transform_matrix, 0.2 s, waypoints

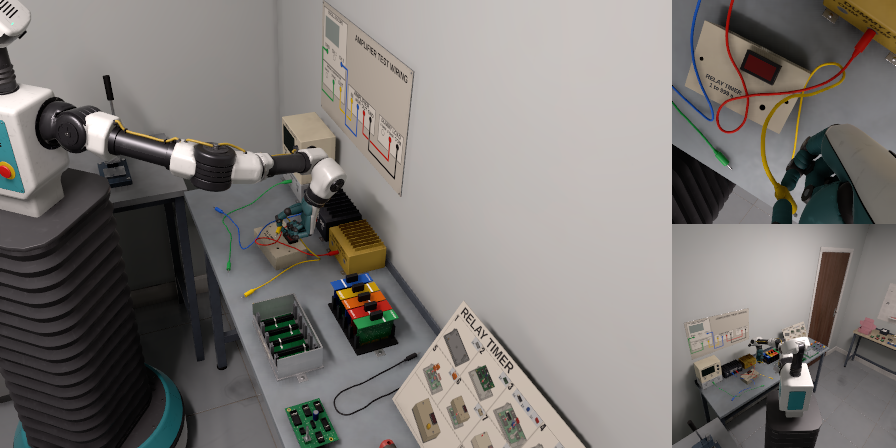R 193 -603 166, -45 79 -41, 32 -28 -90, 1, tips 17 35 106, 19 58 107, 6 44 66, -10 42 59, -21 40 53. Base. Camera -1124 -1164 1207, 78 23 -58, 31 -95 3
matrix: 0.831 0.321 -0.454 0.193 0.541 -0.282 0.792 -0.603 0.126 -0.904 -0.408 0.166; gripper: 0.001; thumb: 0.017 0.035 0.106; index: 0.019 0.058 0.107; middle: 0.006 0.044 0.066; ring: -0.010 0.042 0.059; little: -0.021 0.040 0.053
base: 0.000 0.000 0.000

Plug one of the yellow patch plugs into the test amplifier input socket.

matrix: 0.768 0.420 -0.483 0.202 0.597 -0.196 0.778 -0.597 0.232 -0.886 -0.401 0.181; gripper: 0.000; thumb: 0.018 0.038 0.105; index: 0.019 0.056 0.106; ring: -0.010 0.042 0.058; little: -0.021 0.041 0.053
